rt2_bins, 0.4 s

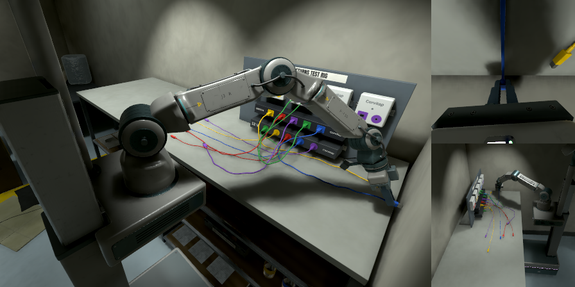R 614 -519 41, 11 -57 -82, 98 20 0, 11. Base. Camera -162 -503 551, 60 62 -51, 72 -69 2

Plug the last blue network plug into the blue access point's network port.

0 109 127 134 128 128 130 255 128 128 128
